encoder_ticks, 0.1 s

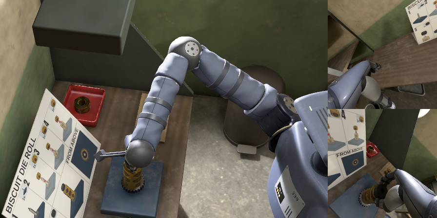R joints 124 31 -123 100 102 -107 155, 498 -242 168, 0 0 -100, -14 -99 0, 39, tips 15 19 124, 24 73 126, 5 73 126, -10 43 56, -22 42 51. L joints 98 60 -63 118 78 -97 54, 489 250 272, 0 0 -100, -100 0 0, 96, tips 15 12 123, 21 -106 124, 4 -106 125, -13 -107 122, -28 -104 102. Torso joints 527. Base. Camera 654 611 1520, -17 -59 -79, -97 24 3
3461,2395,654,3185,3208,829,3810,39,15,19,124,24,73,126,5,73,126,-10,43,56,-22,42,51,3160,2733,1327,3391,2934,942,2660,96,15,12,123,21,-106,124,4,-106,125,-13,-107,122,-28,-104,102,527,0,0,2048

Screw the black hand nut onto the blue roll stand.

3461,2396,655,3188,3199,832,3796,41,14,17,124,25,75,126,5,75,126,-10,42,56,-22,42,51,3160,2733,1326,3391,2934,943,2660,96,15,12,123,21,-106,124,4,-106,125,-13,-107,122,-28,-104,102,527,0,0,2048
